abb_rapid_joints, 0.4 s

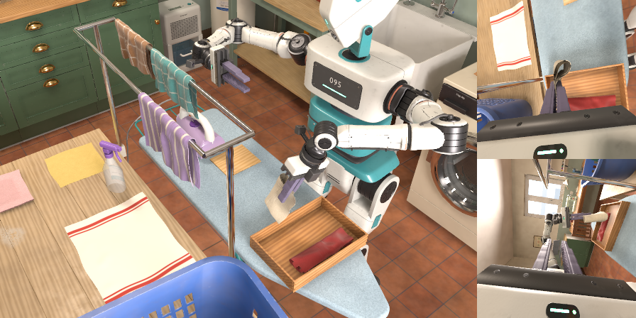R joints 56 81 -47 112 -8 57 13, 397 -162 1258, 8 100 0, 0 0 -100, 27. L joints 122 44 -116 101 -69 62 134, 517 152 1072, 23 -28 -93, -96 9 -26, 3. Torso joints 399. Base. Camera 1276 843 2102, -49 -58 -66, -76 65 -1
T_ROB_R: MoveAbsJ [56.3,81.3,-46.6,112.4,-7.9,56.6,13.3], vmax, fine, tool0;
T_ROB_R: g_MoveTo 26.9;
T_ROB_L: MoveAbsJ [121.7,44.2,-115.8,101.2,-68.6,62.3,133.6], vmax, fine, tool0;
T_ROB_L: g_MoveTo 3.2;
Set_torso [398.9];
Set_base [0.0,0.0,0.0];

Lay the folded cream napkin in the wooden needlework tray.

T_ROB_L: MoveAbsJ [121.5,39.6,-121.7,100.4,-81.9,60.3,141.0], vmax, fine, tool0;
T_ROB_L: g_MoveTo 0.0;
Set_base [-0.1,0.0,0.0];
